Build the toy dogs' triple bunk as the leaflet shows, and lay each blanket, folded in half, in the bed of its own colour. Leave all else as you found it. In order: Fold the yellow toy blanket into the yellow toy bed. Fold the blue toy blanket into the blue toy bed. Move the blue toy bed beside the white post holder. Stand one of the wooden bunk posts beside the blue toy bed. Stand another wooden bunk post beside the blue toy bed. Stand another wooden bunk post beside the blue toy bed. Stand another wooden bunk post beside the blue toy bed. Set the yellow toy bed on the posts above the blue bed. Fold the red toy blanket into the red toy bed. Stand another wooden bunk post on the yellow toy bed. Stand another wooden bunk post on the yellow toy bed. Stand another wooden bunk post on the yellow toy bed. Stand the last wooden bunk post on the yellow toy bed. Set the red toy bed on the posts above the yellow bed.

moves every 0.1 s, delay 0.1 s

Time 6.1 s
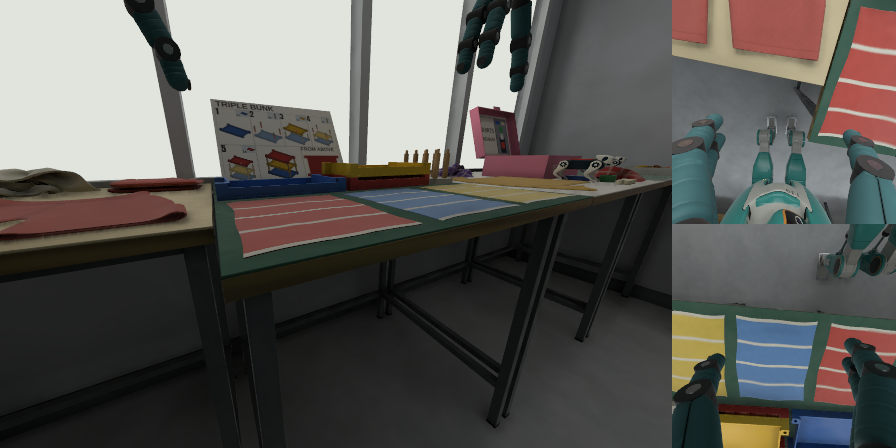C516 R556472338500600500419500441126t500425646i512574647m488574647e614442302 L449480298500600500581500559126t500575645i512426647m488426647e396434246 E464516

hold
R500498500 L500498500
R500493500e500502504 L500493500e500500502
R500487499e499499506 L501486500e500497503
R500482500e499494506 L500481500e501492502
R501477500500500500500e498491507 L500477500501500501500e502488501
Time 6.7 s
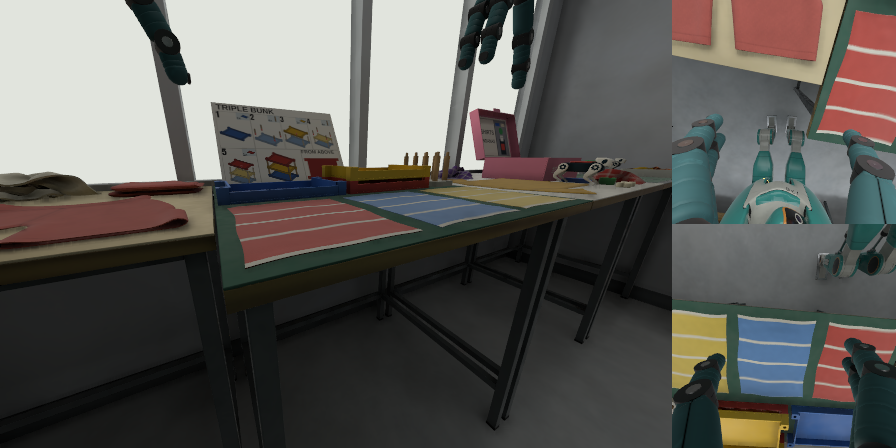C517 R555470336500600500419500442126t500425646i512574647m488574647e614444302 L448478297500600500581500559126t500575645i512426647m488426647e396436245 E464516

R500475499e498486504 L500475499e503484500
R500478499e499482501 L501477499e503483499
R500480500500500500500e501481499 L500480500e503483498
R500481500e501482499 L500481500e503482498
R500481500501500500500e501481499 L500480500e503482497
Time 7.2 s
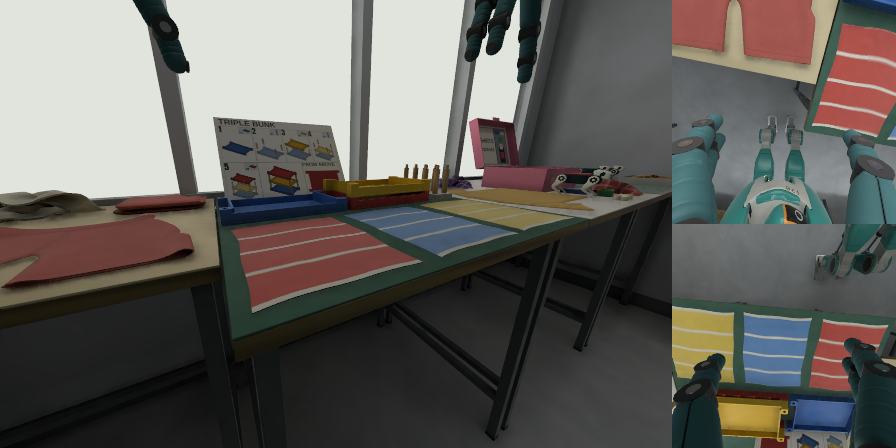C516 R558466336500600500419500442126t500425646i512574647m488574647e615445304 L450475297499600501581500559126t500575645i512426647m488426647e399436245 E464516

R501480500e501481499 L500480500e503481497
R501478499e501479499 L500478499501500500500e504479496
R500477499500500501500e501477498 L500477499e505476494
R500478499e501477497 L500478499e506476494
R500482500e502478496 L501482500500500501500e506480495
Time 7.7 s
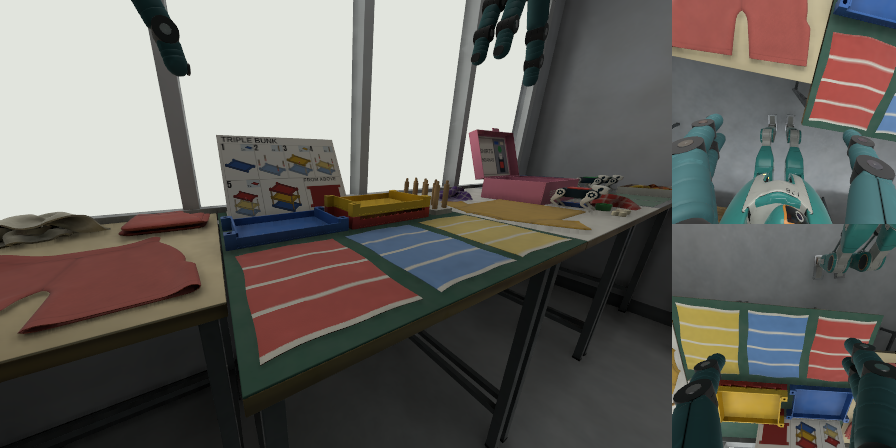C516 R559468336499600501418500442126t500425646i512574647m488574647e616447303 L451476297499600502581500558126t500575645i512426647m488426647e402438243 E464516

R500483500e502477496 L501482500e507481495
R500480500e502473494 L500479500e508478492
R500481500e502471492 L500481500e509478491
R500483500e502471492 L500484500e510481491
R499486501e501469490 L499487500e511484490
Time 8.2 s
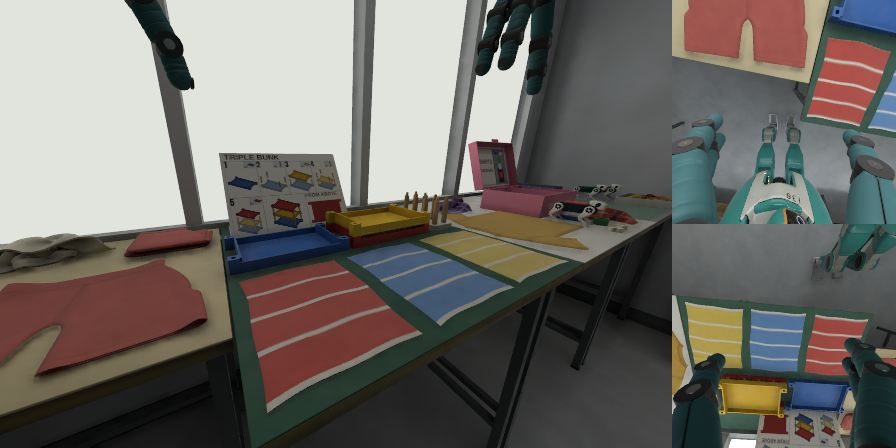C516 R560470334499600501419500441126t500425646i512574647m488574647e618446299 L453478293498600502580500559126t500575645i512426647m488426647e409439235 E464516

R498490502500500499500e500464487 L499492501499500499500e513486489
R499498502499500499500e498473491 L499500502e510495494
R499502502499500499500 L498504502499500499500
hold
L500499501
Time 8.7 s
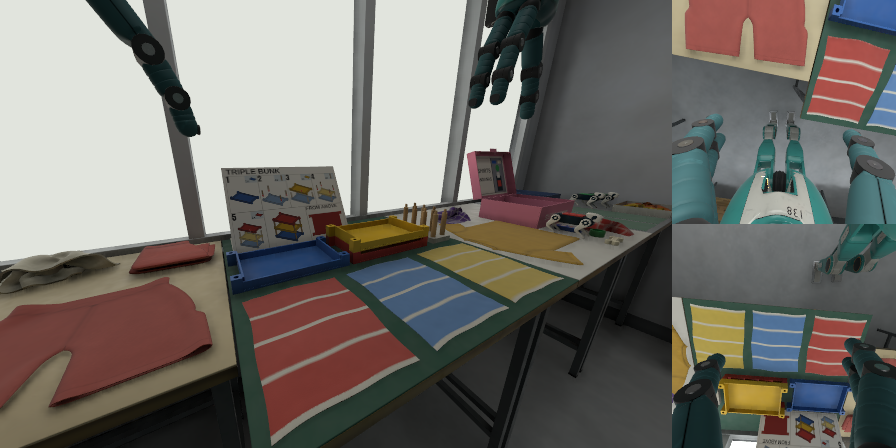C516 R560480334501600499419501442126t500425646i512574647m488574647e618443294 L452489294500600500581500559126t500575645i512426647m488426647e414446232 E464516

hold
hold
L500497499
L500498500 B500498500
B501496499
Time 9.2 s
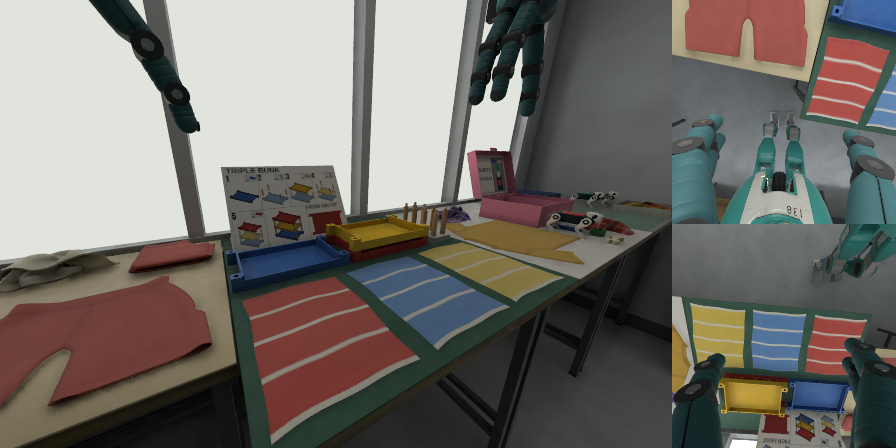C516 R560478334501600500419501442126t500425646i512574647m488574647e618443294 L453487294500600500581500559126t500575645i512426647m488426647e413446232 E464516

B501493499
B501490499
B501488499
B502486498
B502484497
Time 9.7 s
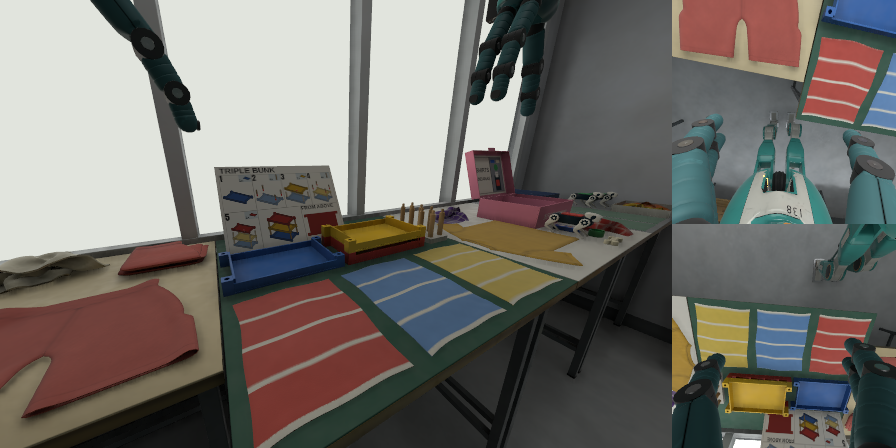C515 R557481336501600500418501442126t500425646i512574647m488574647e615445295 L450490297500600500581500558126t500575645i512426647m488426647e410448235 E464516

B503482497
B503480497
B503478497
B503476497
B503474497
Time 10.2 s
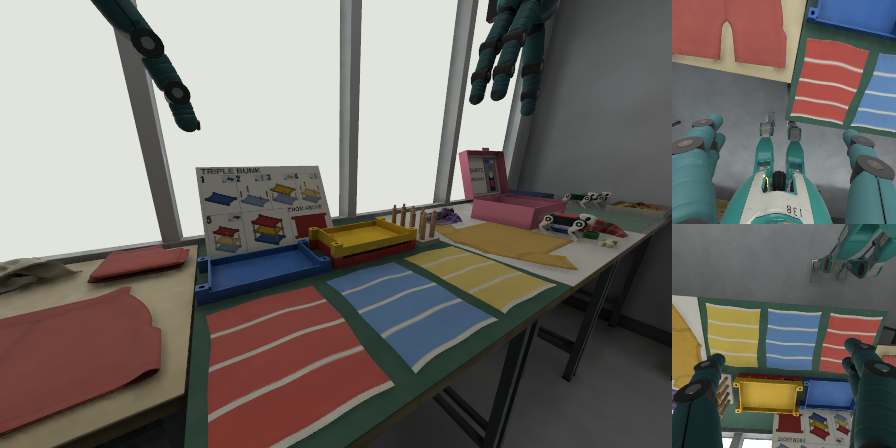C516 R560481333501600500419501442126t500425646i512574647m488574647e617445292 L453489294500600500581500558126t500575645i512426647m488426647e412448231 E464516

R500500500 B504472496
B504471496
B504469496
B504467495
B504466495
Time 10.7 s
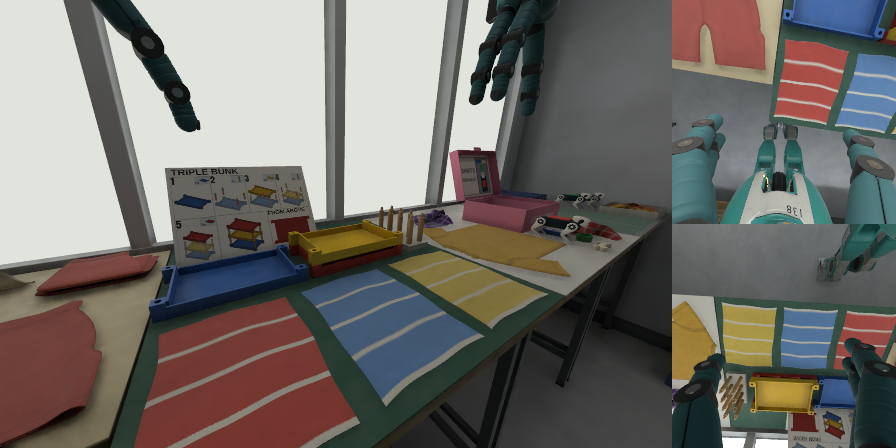C516 R560482336501600500419501442126t500425646i512574647m488574647e617447295 L453491296500600500581500559126t500575645i512426647m488426647e412450233 E464516

B504465495
B505464495
B505463495
B505463495
B505462495
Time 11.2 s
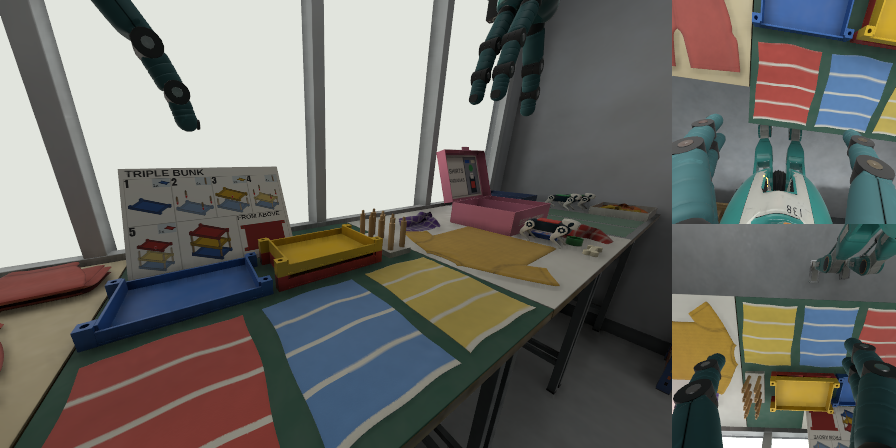C516 R560481337501600500419501441126t500425646i512574647m488574647e617446295 L453490296500600500581500559126t500575645i512426647m488426647e413448232 E464516

B505462495
B505461494
B505460494
B505460495
B505461495
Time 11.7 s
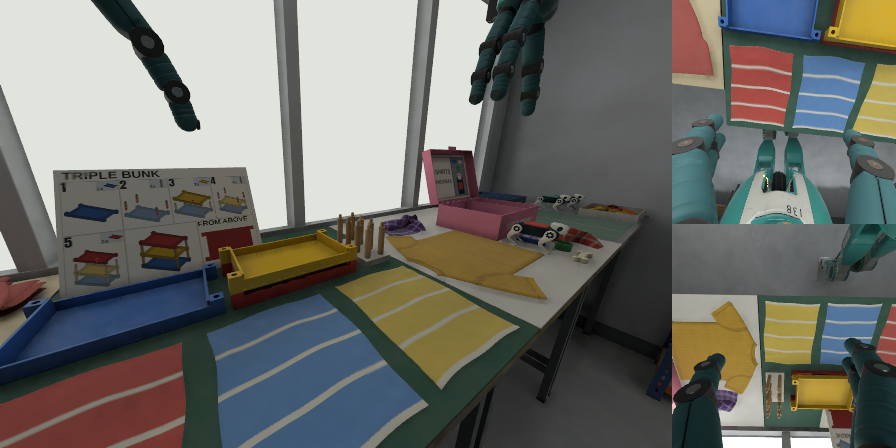C516 R561478336501600500419501442126t500425646i512574647m488574647e618443295 L454487296500600500581500559126t500575645i512426647m488426647e413445233 E464516

B505461494
B505461494
B505462495
B505462495
B505463495
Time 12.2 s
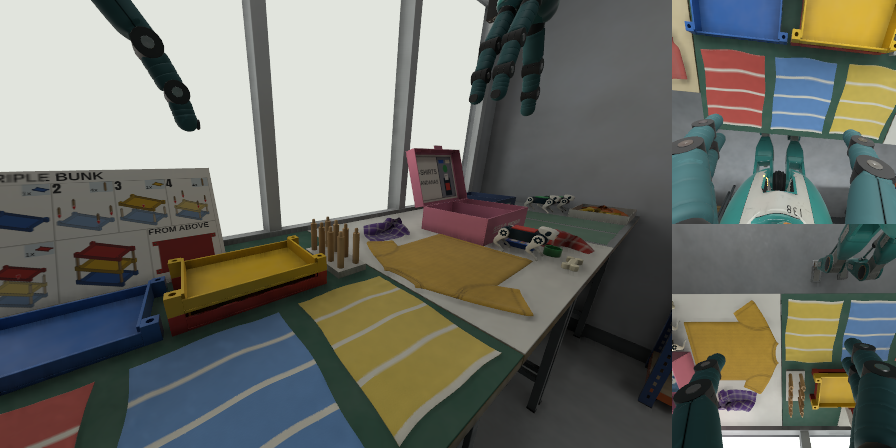C516 R564477335501600500418500442126t500425646i512574647m488574647e621442293 L457486296499600500581500558126t500575645i512426647m488426647e416444233 E464516

B505464495
B505465495
B504467495
B504468496
B504469496
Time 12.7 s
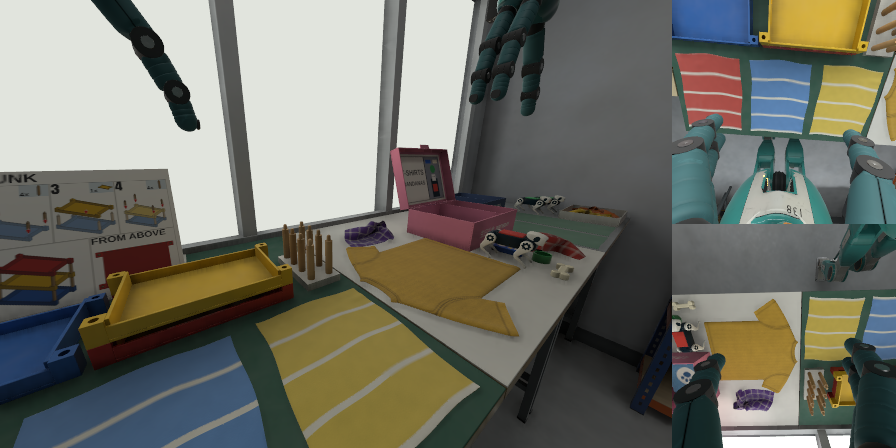C516 R557480333501600500419500442126t500425646i512574647m488574647e614445291 L450489293499600500581500559126t500575645i512426647m488426647e409447230 E464516

B504471496
B504472496
B503474496
B503476497
B503478497
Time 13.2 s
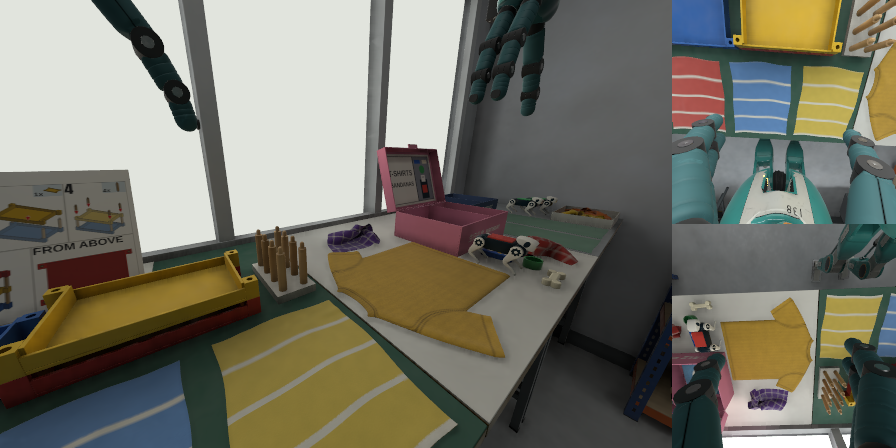C516 R558480335501600500419500441126t500425646i512574647m488574647e616445294 L452489294499600500580500559126t500575645i512426647m488426647e412447231 E464516

B503480497
B502482497
B502484498
B502486498
B502489499
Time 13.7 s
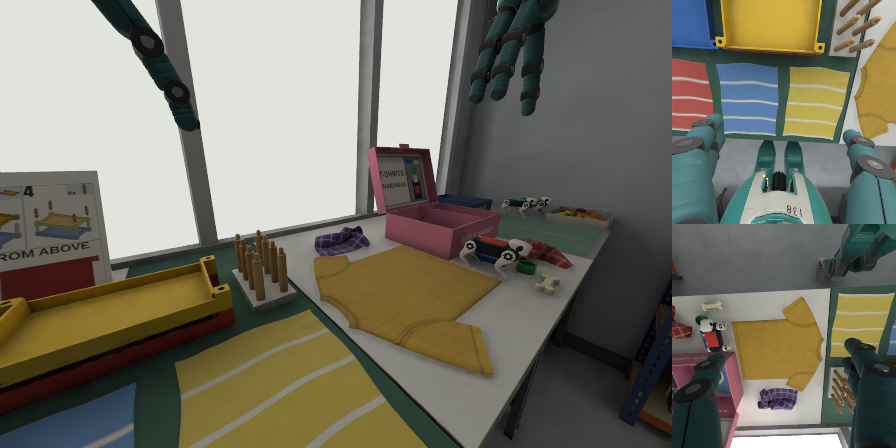C517 R559481332501600500419500442126t500425646i512574647m488574647e617445291 L452489292499600500581500559126t500575645i512426647m488426647e412448229 E464516

B501491499
B501493499
B500496499
hold
hold
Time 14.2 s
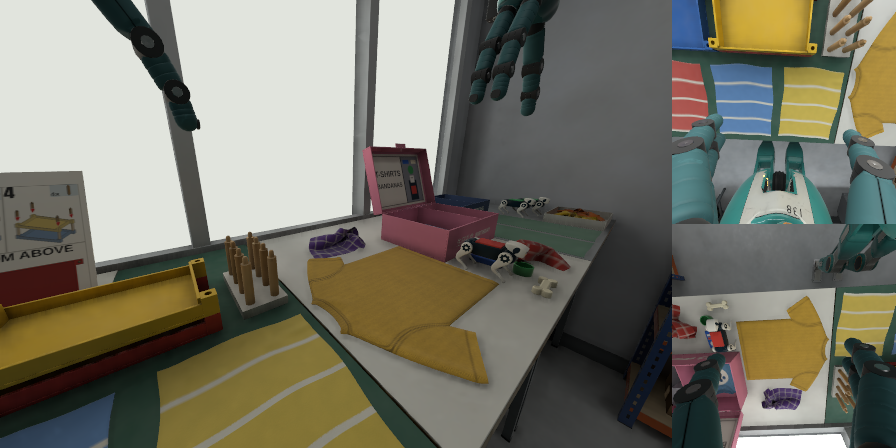C517 R558482333501600500419500442126t500425646i512574647m488574647e616446292 L451490293499600500581500559126t500575645i512426647m488426647e412448231 E464516

hold
hold
hold
hold
hold
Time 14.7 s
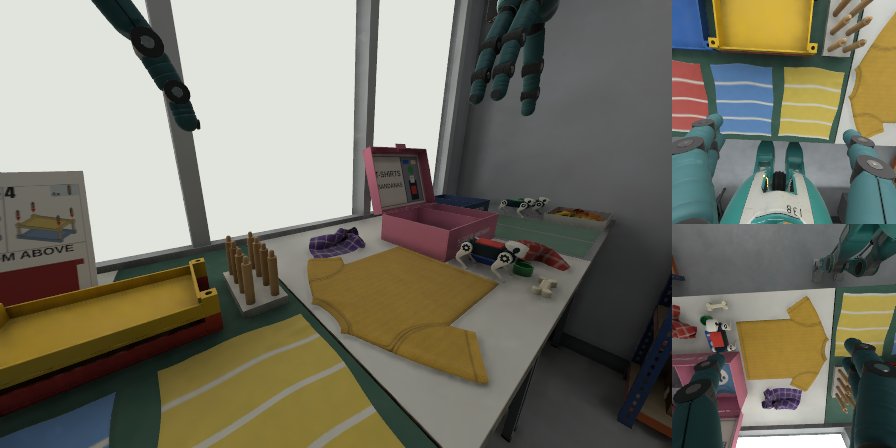C516 R558481333501600500419501442126t500425646i512574647m488574647e617446292 L451490293499600500581500559126t500575645i512426647m488426647e412448231 E464516

E501500
E514506
E542518
E575533
E601544
E609548
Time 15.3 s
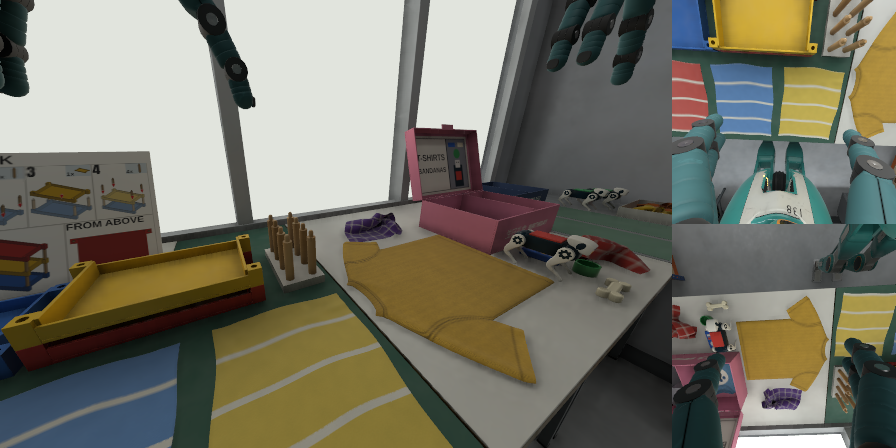C520 R574480321501600500411501454126t500425646i512574647m488574647e626445273 L463489297500600500588500547126t500575645i512426647m488426647e415447241 E475521

E599543
E570530
hold
hold
hold
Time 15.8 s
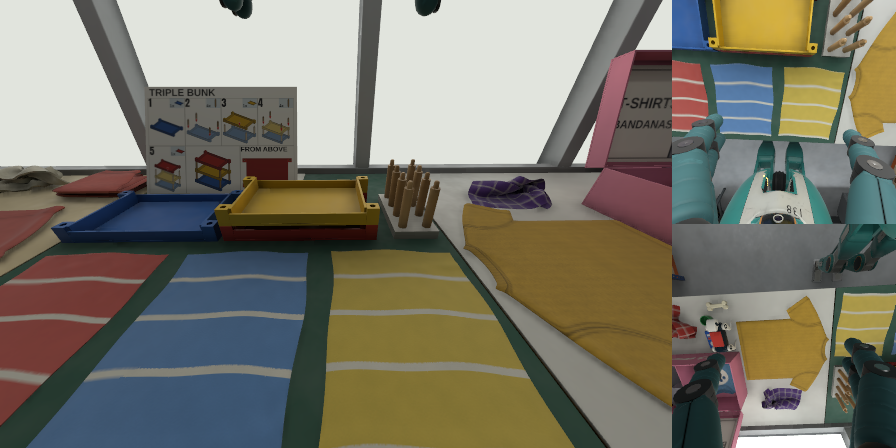C532 R610476282501600500400501498126t500425646i512574647m488574647e635440215 L500485310500600501600500502126t500575645i512426647m488426647e432443281 E500532

hold
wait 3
R500504501499500500500e501503503 L500505501499500500500
R500513503498500500500e503514508 L500516502498500500500e498517512
R500523504498500500500e507532513 L500526503498500500500e497530520
R500527503499500500500e510547515 L500528502499500500500e496536523
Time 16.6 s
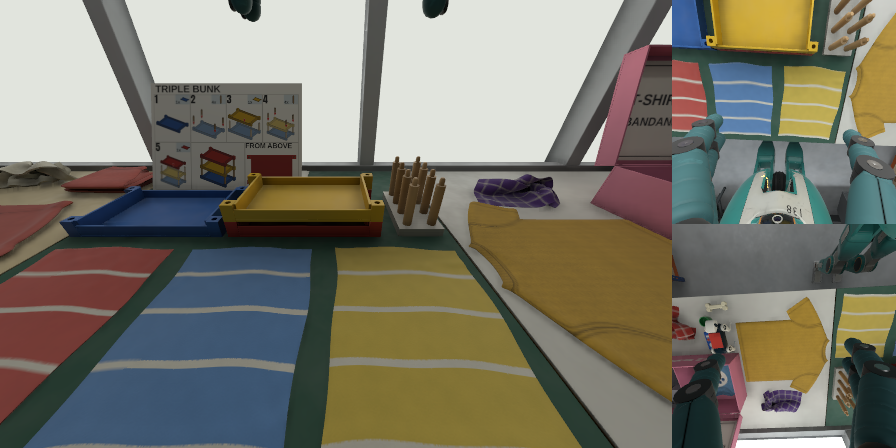C532 R610477281501600498400501500126t500425646i512574647m488574647e634441215 L501486311500600499600500500126t500575645i512426647m488426647e432444286 E500532

R500527500e510551514 L501525500500500500500e496535520
R500523498e506541508 L501519498e498529515
R500520497e502527503 L500516498501500500500e499526513
R500516497e501522500 L499516498e500526512
R500515498501500500500e500521499 L500516499501500500500e501527510
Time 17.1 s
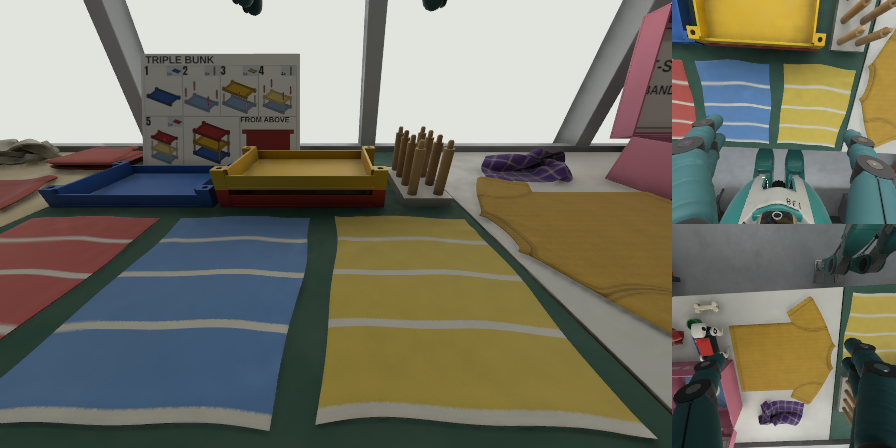C532 R611473280501600497400501502126t500425646i512574647m488574647e638445219 L502482312500600498600500499126t500575645i512426647m488426647e431445298 E500532

R500512499502500500500e500519499 L501511499e502523509
R500507498e500516501 L500506498501500500500e503518506
R500500499501500500500 L500499499501500500500e503508503
R500498500 L500498500
hold
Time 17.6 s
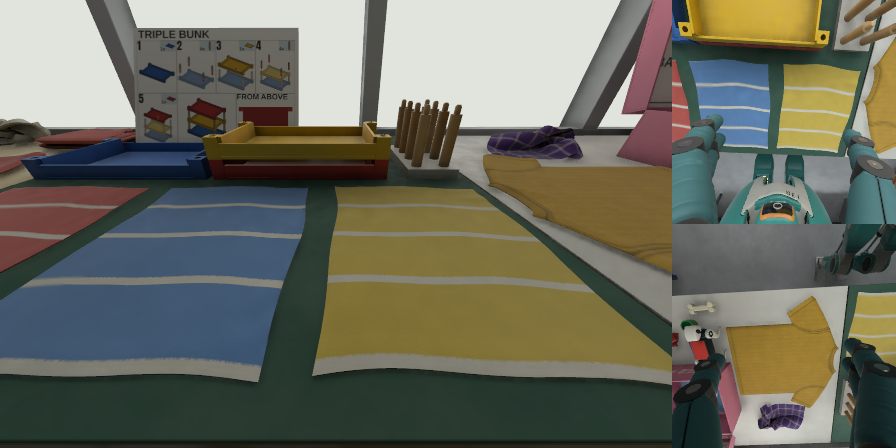C533 R610468281501600500400501500126t500425646i512574647m488574647e638444221 L500476312500600501600500500126t500575645i512426647m488426647e431445301 E500532

hold
L500502500
hold
hold
R500502500
R500503500
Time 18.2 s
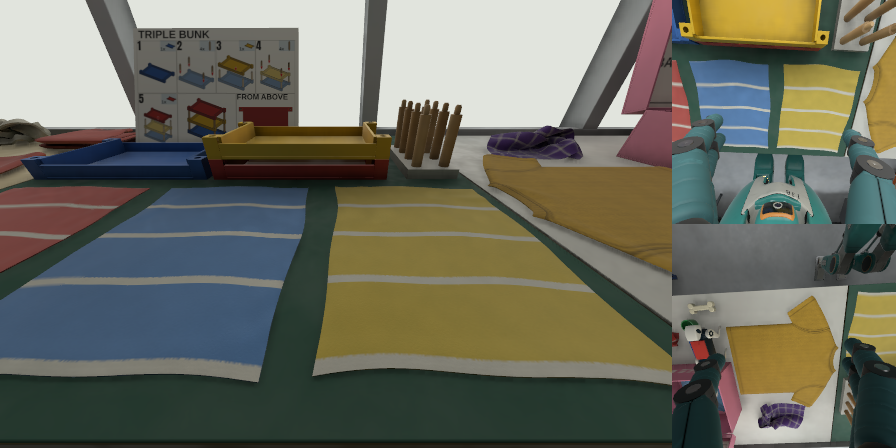C533 R610467281501600500400501500126t500425646i512574647m488574647e638444221 L500476312500600500600500500126t500575645i512426647m488426647e431445301 E500532

R501504500500499501500
R502505500
R502506499501498501500e501505498
R501507499501498501500e502509499
R501508500500498501500e502509500
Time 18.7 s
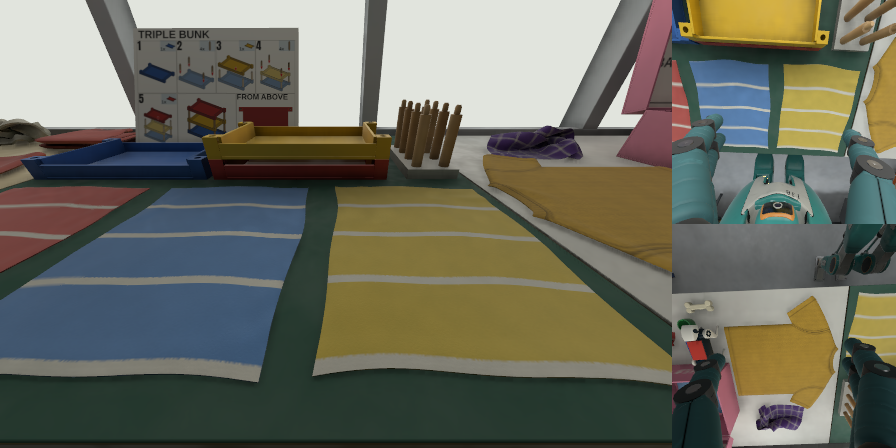C533 R611470281499600500400499498126t500425646i512574647m488574647e639445220 L500476312500600500600500500126t500575645i512426647m488426647e431445301 E500532

R501509501500497502500e502509500
R501511501500496502500e502510500
R500512501501496502500e502511500
R498513502501496503500e503515500
R497513503501495503500e502514503
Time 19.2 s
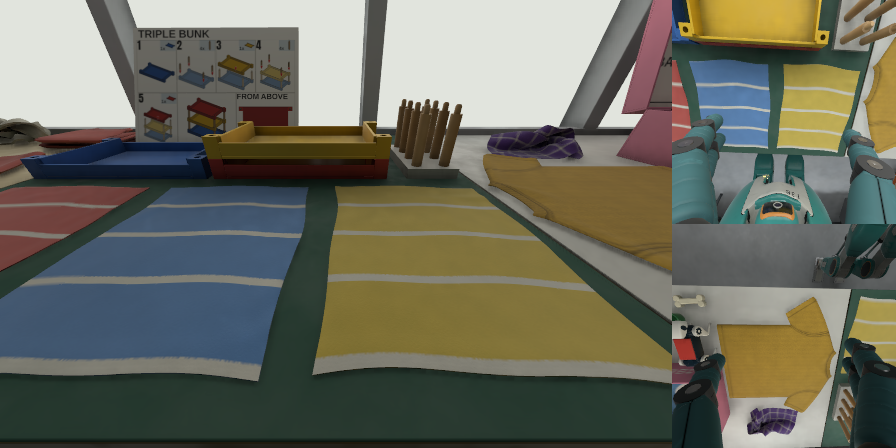C533 R611475281496600501400496492126t500425646i512574647m488574647e640451220 L500476312500600500600500500126t500575645i512426647m488426647e431445301 E500532

R496515504500494503500e502515504
R494516505500493504500e502518506
R491517506501492504500e501518509
R489517507501492504500e501518509
R487517508501491504500e501518511
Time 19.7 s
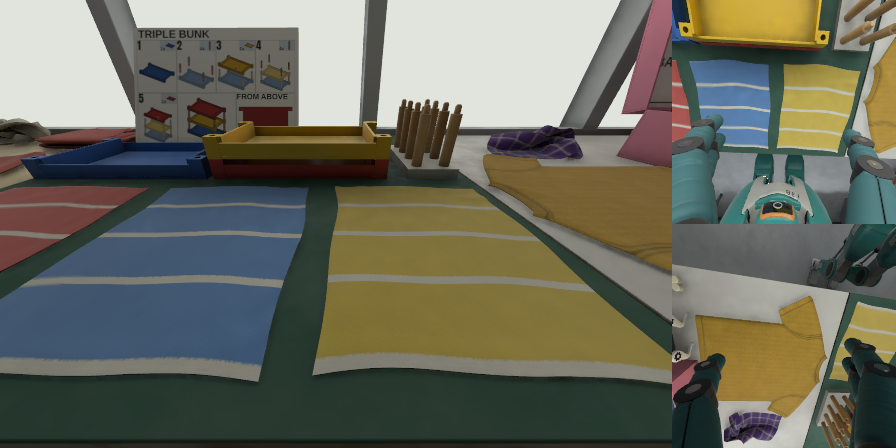C533 R608483284490599501402490480126t500425646i512574647m488574647e641460223 L500476312500600500600500500126t500575645i512426647m488426647e431445301 E500532

R484517509501490504500e499519515 Le500500500
R481516511501489504500e498520518
R479515512501487504500e497517520
R476514511502486503500e496517521
R474513511502486503500e495516522
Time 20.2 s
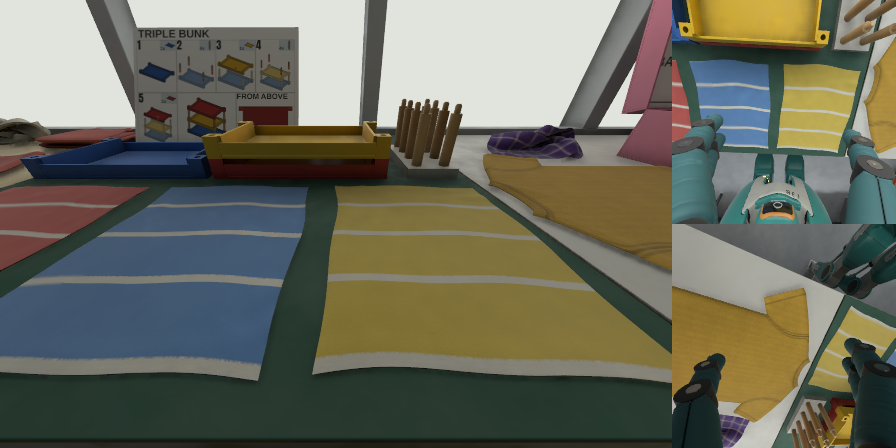C533 R598492289482598499410483461126t500425646i512574647m488574647e640469231 L500476312500600500600500500126t500575645i512426647m488426647e431444301 E500532

R473511512501486503500e493514526
R471509512502485502500e492511527
R469509510502484502500e491509527
R469507509502484502500e490507527
R469505509503484501500
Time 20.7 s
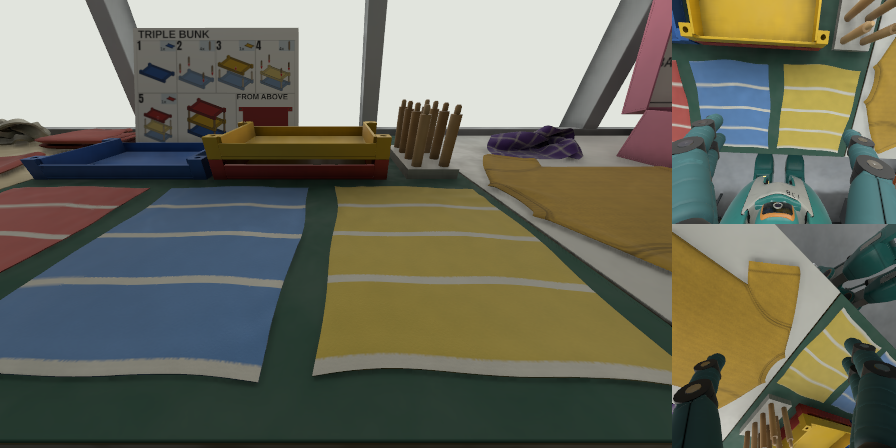C533 R582498295479598496426481436126t500425646i512574647m488574647e636476245 L500476312500600500600500500126t500575645i512426647m488426647e431445301 E500532

R469504508503483500500
R469502506503483499500e488498527
R471501505503484498500e488494526
R472501503503485498500e487494525
R474500502503486498500e487493523
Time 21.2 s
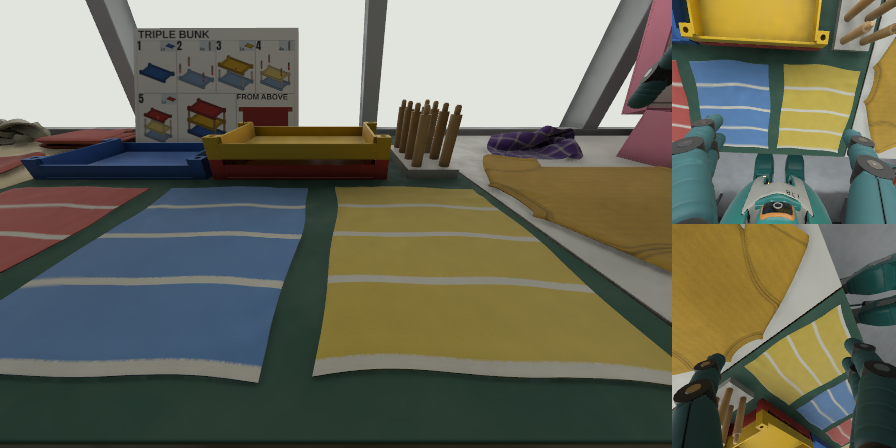C533 R566500298482598494449486415126t500425646i512574647m488574647e629476261 L500476312500600500600500500126t500575645i512426647m488426647e431445301 E500532

R476499502503486497500e487490522
R479499501503486497500e487490520
R481499500503487497500e488489517
R483499499502489496500e487489517
R485499499502490496500e488488515
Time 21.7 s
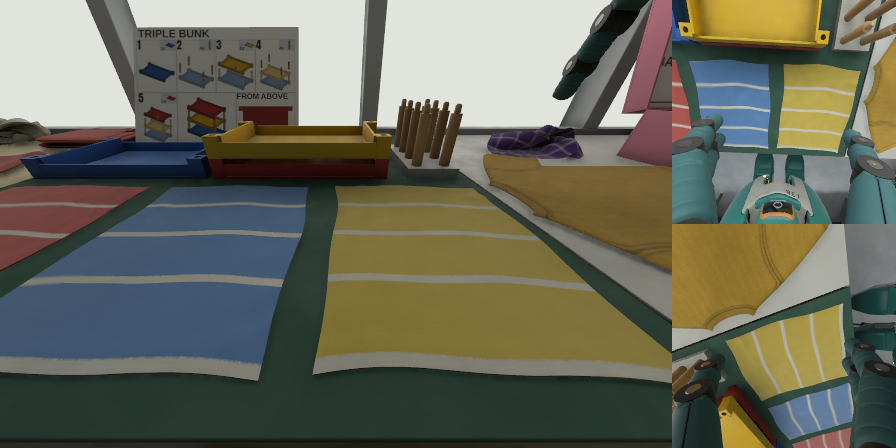C533 R553500299489599496473493404126t500425646i512574647m488574647e622471273 L500476312500600500600500500126t500575645i512426647m488426647e431444301 E500532

R487499499502490497500e490489512
R489499500502491497500e492490510
R491499500502493497500e492491509
R493499499502494497500e494492507
R494499499501495498500e496493505
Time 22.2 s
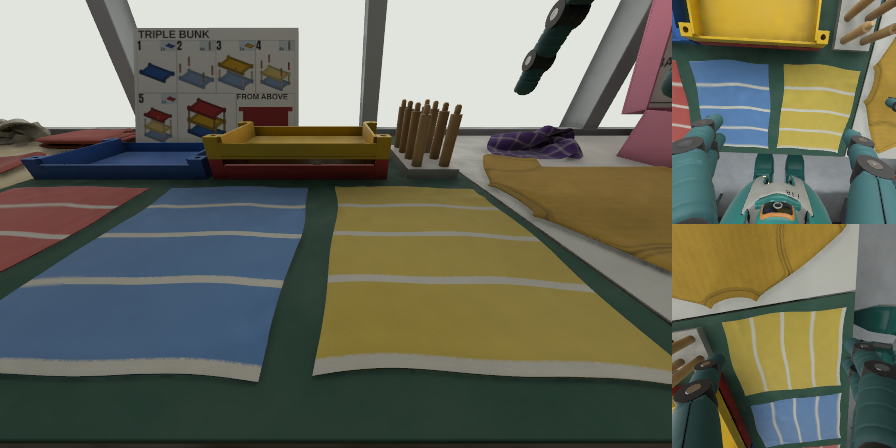C533 R547499299497600498490498400126t500425646i512574647m488574647e616465280 L500476312500600500600500500126t500575645i512426647m488426647e431445301 E500532

R496499499501497499500e497495503
R497499500501498499500e497497503
Re498498502
hold
hold
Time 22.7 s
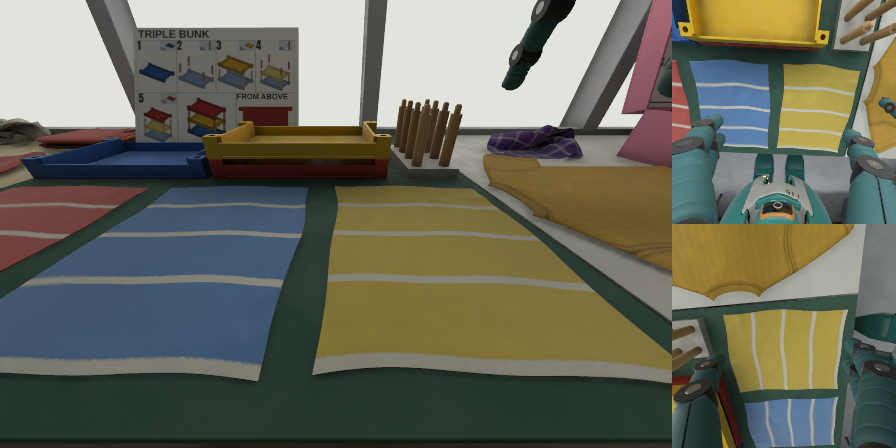C533 R545499299500600500496500400126t500425646i512574647m488574647e614463282 L500476312500600500600500500126t500575645i512426647m488426647e431445301 E500532

Rt500501500i500499500m500499500 L500500500500499500500t500499500i500501500m500501500
Rt500509500i500491500m500491500 L500500499500496500500t500491500i500509500m500509500e498492498
R500501500t500512500i500488500m500488500e501494498 L500501498500492500500t500488500i500512500m500512500e496485496
Rt500511500i500489500m500489500e501492498 L500501497500489500500t500489500i500511500m500511500e495484495
R500501499t500508499i500490499m500490499e501492498 L500502497500489500500t500492500i500511500m500511500e496484496
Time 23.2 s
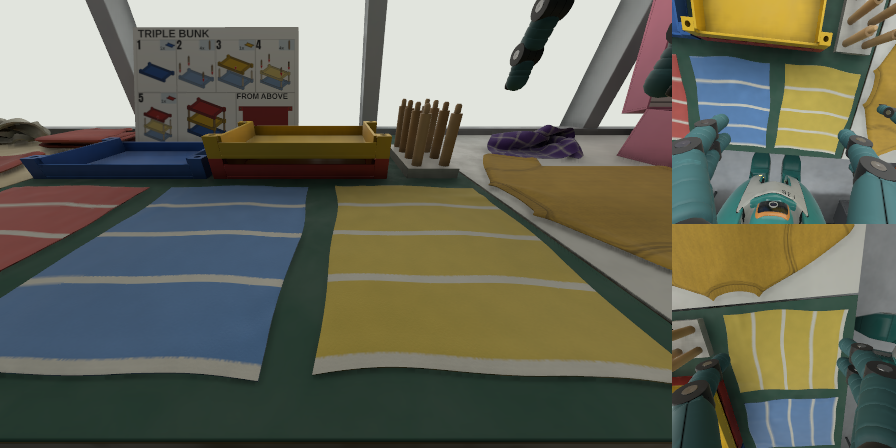C533 R545499299500600500496500400115t500433646i512565647m488565647e614461282 L500476311500600500600500507116t500567646i512434647m488434647e430441300 E500532

R500502499t500506500i500489500m500489500e502493498 L500503498500488500500t500493500i500511500m500511500e496484496
R500502500t500506500i500489500m500489500e502493498 L501503497500487500500t500494500i500511500m500511500e497484496
R500503500t500506500i500488500m500488500e501494498 L501505497500487500500t500494500i500511500m500511500
R500503501t500507500i500489500m500489500e500496499 L501505497500487500500t500494500i500511500m500511500
R500504501t500508500i500489500m500489500e500497499 L501507496500486500500t500493500i500511500m500511500
